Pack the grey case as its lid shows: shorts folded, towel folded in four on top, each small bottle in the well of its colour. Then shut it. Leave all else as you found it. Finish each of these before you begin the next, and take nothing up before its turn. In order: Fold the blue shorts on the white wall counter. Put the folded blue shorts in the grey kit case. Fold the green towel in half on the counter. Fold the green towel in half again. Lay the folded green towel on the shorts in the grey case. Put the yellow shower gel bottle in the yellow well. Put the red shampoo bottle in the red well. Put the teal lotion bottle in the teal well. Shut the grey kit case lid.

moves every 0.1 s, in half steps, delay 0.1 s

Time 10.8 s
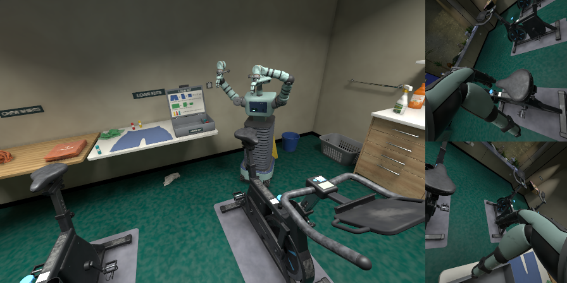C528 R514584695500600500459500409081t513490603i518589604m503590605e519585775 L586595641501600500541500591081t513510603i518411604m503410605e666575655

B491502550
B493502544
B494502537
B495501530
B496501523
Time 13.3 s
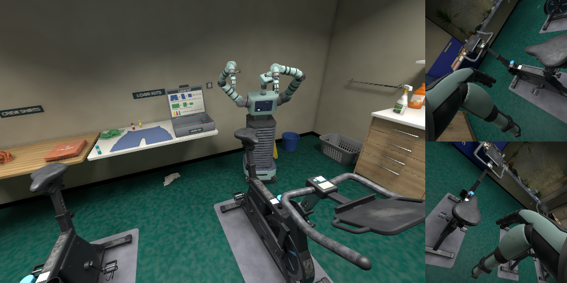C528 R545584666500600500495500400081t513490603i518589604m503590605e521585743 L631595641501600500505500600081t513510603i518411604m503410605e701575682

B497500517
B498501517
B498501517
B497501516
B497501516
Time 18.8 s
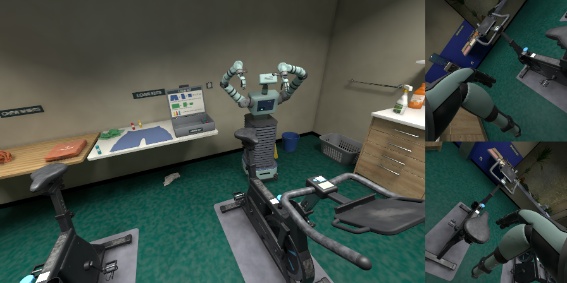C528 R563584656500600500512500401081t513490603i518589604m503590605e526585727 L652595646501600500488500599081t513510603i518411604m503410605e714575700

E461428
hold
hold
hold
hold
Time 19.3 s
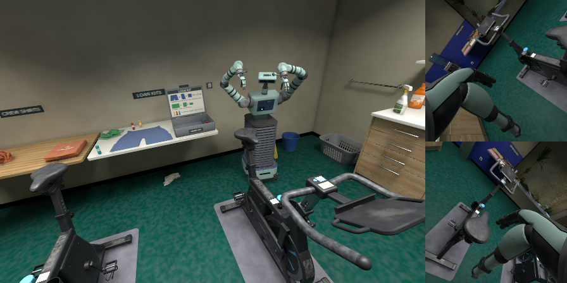C528 R563584656500600500512500401081t513490603i518589604m503590605e526585727 L652595647501600500488500599081t513510603i518411604m503410605e714575700

hold
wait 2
B501501500
B504506501
B508513503
B513519504
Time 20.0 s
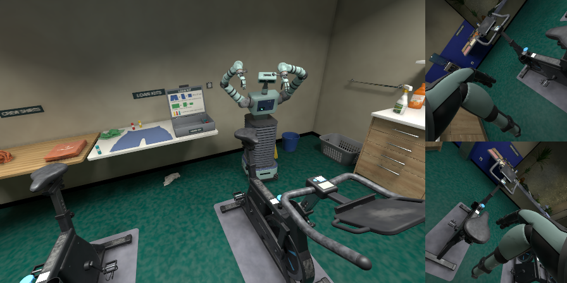C528 R563584656501600500513500401081t513490603i518589604m503590605e527585726 L652595646501600500488500599081t513510603i518411604m503410605e715575699

B517525505
B521531507
B524536508
B527541509
B530546510
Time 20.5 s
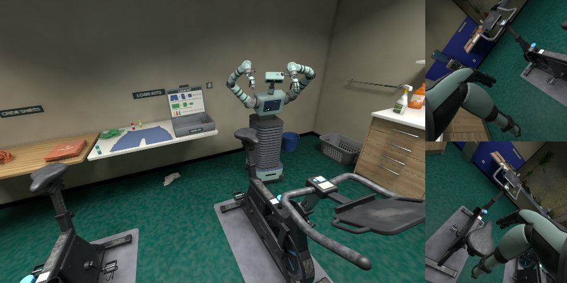C528 R583584646500600500515500401081t513490603i518589604m503590605e545585716 L672595638501600500485500599081t513510603i518411604m503410605e733575693

B533549511
B535552512
B536555512
B537557512
B538558513
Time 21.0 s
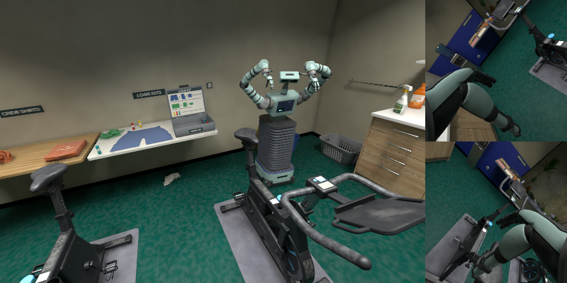C528 R618584629500600500519500402081t513490603i518589604m503590605e577585698 L708595625501600500481500598081t513510603i518411604m503410605e766575683

B538558513
B538557512
B537556512
B536554512
B534551511
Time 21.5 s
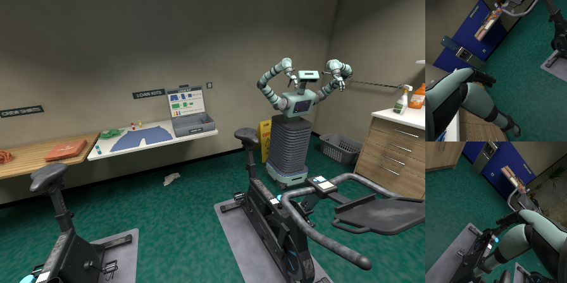C528 R659584612500600500524500403081t513490603i518589604m503590605e614585678 L749595613501600500476500597081t513510603i518411604m503410605e804575673

B532548510
B529544510
B526539509
B522534507
B519529506
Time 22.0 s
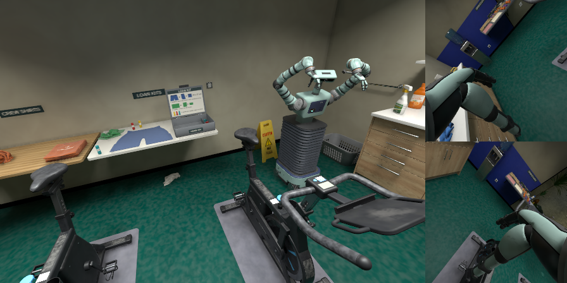C528 R694584600500600500528500404081t513490603i518589604m503590605e645585664 L783595604501600500472500596081t513510603i518411604m503410605e835575666

B515523505
B511516504
B506509502
B502503500
B502500500
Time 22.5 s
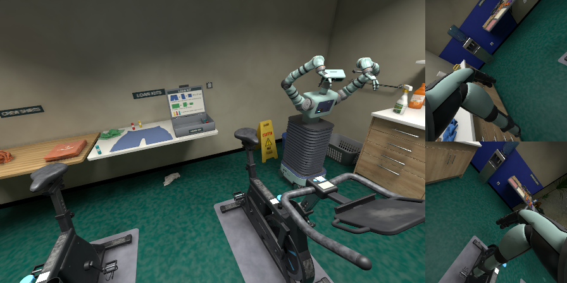C528 R709584595500600500529500404081t513490603i518589604m503590605e659585659 L798595601501600500471500596081t513510603i518411604m503410605e849575664

B505500500
B509500500
B512500500
B516500500
B520500500
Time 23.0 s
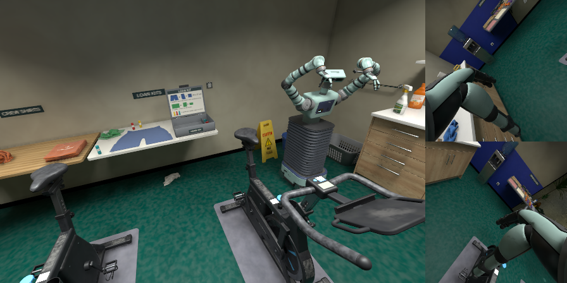C528 R709584591500600500529500404081t513490603i518589604m503590605e661585655 L798595597501600500471500596081t513510603i518411604m503410605e850575660

B523500500
B525499500
B529499500
B532500500
B535501500
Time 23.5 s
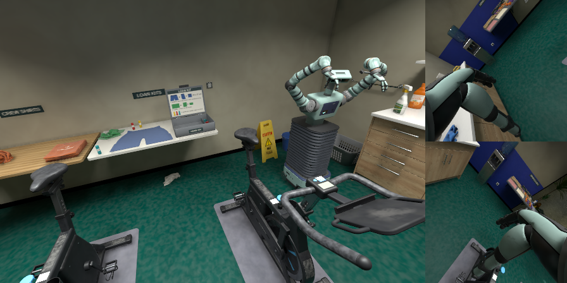C528 R712584579500600500529500404081t513490603i518589604m503590605e664585642 L802595585501600500471500596081t513510603i518411604m503410605e854575647

B539500500
B542500500
B544500500
B547500500
B549500500
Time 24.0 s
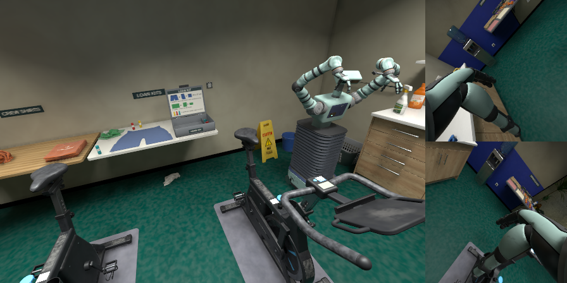C528 R719584557500600500529500404081t513490603i518589604m503590605e671585621 L809595563501600500471500596081t513510603i518411604m503410605e860575626

B552500500
B554500500
B556500500
B558500500
B560500500
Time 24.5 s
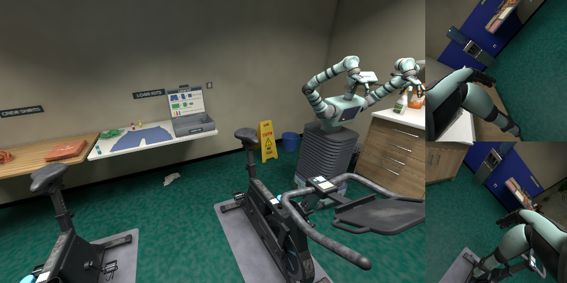C528 R728584529500600500529500404081t513490603i518589604m503590605e680585593 L817595535501600500471500596081t513510603i518411604m503410605e869575598

B562500500
B564500500
B565500500
B566500500
B567500500
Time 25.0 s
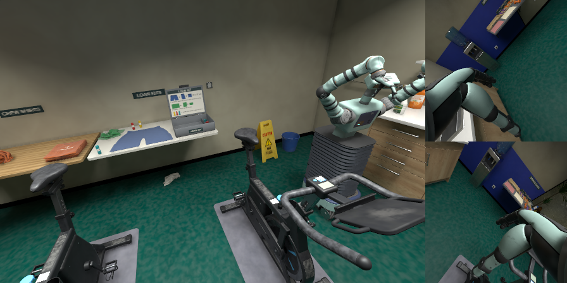C528 R738584496500600500529500404081t513490603i518589604m503590605e690585559 L828595501501600500471500596081t513510603i518411604m503410605e879575564

B568500500
B569500500
B569500499
B570500499
B570500500
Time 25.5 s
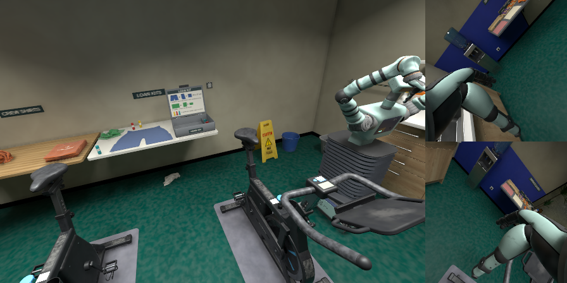C528 R749584459500600500529500404081t513490603i518589604m503590605e701585523 L839595465501600500471500596081t513510603i518411604m503410605e891575528

B570500500
B570500500
B569500500
B569500500
B569500500
